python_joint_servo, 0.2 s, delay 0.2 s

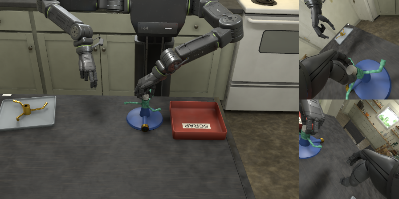R joints 114 76 -122 122 -112 48 -143, 484 -279 939, 0 0 -100, 95 31 0, 46, tips 13 10 104, 20 68 105, 5 69 105, -8 34 55, -17 33 50. L joints 91 19 -108 89 110 -40 -31, 486 -58 876, 0 2 -100, 0 100 2, 26, tips 13 -20 104, 20 -59 106, 5 -59 105, -8 -34 56, -18 -33 50. Torso joints 682. Base. Camera 1593 -93 1608, -83 4 -56, 2 100 4
right.servo_j([1.991, 1.321, -2.131, 2.131, -1.948, 0.830, -2.497])
right.gripper.move(0.046)
right.move_thumb(0.013, 0.010, 0.104)
right.move_index(0.020, 0.068, 0.105)
right.move_middle(0.005, 0.069, 0.105)
right.move_ring(-0.008, 0.034, 0.055)
right.move_little(-0.017, 0.033, 0.050)
left.servo_j([1.594, 0.339, -1.878, 1.555, 1.918, -0.698, -0.548])
left.gripper.move(0.026)
left.move_thumb(0.013, -0.020, 0.104)
left.move_index(0.020, -0.059, 0.106)
left.move_middle(0.005, -0.059, 0.105)
left.move_ring(-0.008, -0.034, 0.056)
left.move_little(-0.018, -0.033, 0.050)
torso.move(0.682)
base.move(0.000, 0.000, 0.000)

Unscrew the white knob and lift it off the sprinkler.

right.servo_j([1.992, 1.322, -2.131, 2.133, -1.949, 0.831, -2.497])
right.move_index(0.020, 0.067, 0.106)
right.move_ring(-0.008, 0.034, 0.056)
left.servo_j([1.444, 0.220, -1.665, 1.240, 2.125, -1.177, -1.302])
left.gripper.move(0.008)
left.move_thumb(0.013, -0.031, 0.102)
left.move_index(0.019, -0.052, 0.104)
left.move_middle(0.005, -0.054, 0.104)
left.move_ring(-0.008, -0.034, 0.054)
left.move_little(-0.017, -0.033, 0.048)
